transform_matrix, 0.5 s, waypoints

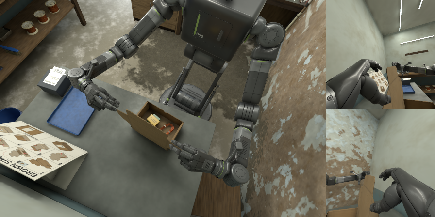R 558 -173 263, -10 90 -43, 44 43 79, 80, tips 15 -1 125, 24 94 126, 6 95 125, -10 40 66, -22 39 60. L 561 135 262, -10 -90 -43, -44 43 -79, 80, tips 15 1 124, 24 -94 125, 6 -95 125, -10 -40 66, -21 -39 59. Base. Camera 724 132 900, -37 -19 -91, -53 85 4
right matrix: -0.893 0.440 -0.098 0.558 0.111 0.425 0.898 -0.173 0.437 0.791 -0.429 0.263; gripper: 0.080; thumb: 0.015 -0.001 0.125; index: 0.024 0.094 0.126; middle: 0.006 0.095 0.125; ring: -0.010 0.040 0.066; little: -0.022 0.039 0.060
left matrix: -0.892 -0.441 -0.105 0.561 -0.107 0.430 -0.897 0.135 0.440 -0.788 -0.430 0.262; gripper: 0.080; thumb: 0.015 0.001 0.124; index: 0.024 -0.094 0.125; middle: 0.006 -0.095 0.125; ring: -0.010 -0.040 0.066; little: -0.021 -0.039 0.059
base: 0.000 0.000 0.000

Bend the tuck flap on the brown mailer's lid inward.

right matrix: -0.893 0.440 -0.098 0.561 0.112 0.426 0.898 -0.119 0.437 0.791 -0.430 0.252; gripper: 0.081; little: -0.021 0.039 0.060
left matrix: -0.892 -0.441 -0.105 0.563 -0.107 0.430 -0.897 0.081 0.440 -0.788 -0.430 0.250; middle: 0.006 -0.094 0.125; ring: -0.010 -0.040 0.065
